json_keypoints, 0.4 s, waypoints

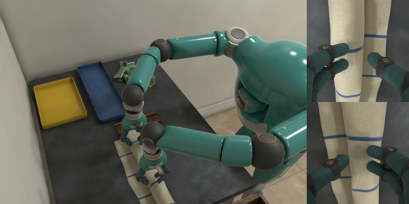R 601 -90 84, 0 -1 -100, -100 3 0, 22, tips 0 -20 146, 12 19 147, -12 19 147. L 611 91 85, 0 -1 -100, 100 -3 0, 24, tips 0 21 146, 12 -19 147, -12 -20 147. Base. Camera 833 576 932, -31 -67 -67, -91 42 0
{"right": {"points": [600.5, -89.5, 203.8, 621.8, -90.9, 83.8, 579.5, -89.8, 83.8], "thumb": [0.0, -20.2, 145.6], "index": [11.5, 19.4, 146.5], "middle": [-11.5, 19.0, 146.9]}, "left": {"points": [610.3, 91.8, 205.3, 632.5, 90.2, 85.4, 589.0, 91.4, 85.3], "thumb": [0.0, 21.1, 145.7], "index": [11.5, -19.3, 146.8], "middle": [-11.5, -19.7, 146.9]}, "base": [0.0, 0.0, 0.000]}

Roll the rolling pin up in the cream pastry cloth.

{"right": {"points": [538.0, -88.2, 203.4, 559.4, -89.6, 83.4, 516.7, -88.4, 83.4], "thumb": [0.0, -20.1, 145.7], "index": [11.5, 20.3, 146.7], "middle": [-11.5, 19.8, 146.7]}, "left": {"points": [548.3, 94.0, 205.2, 570.0, 92.5, 85.3, 527.3, 93.6, 85.2], "thumb": [0.0, 20.1, 145.7], "index": [11.5, -19.9, 146.5], "middle": [-11.5, -19.9, 146.5]}}
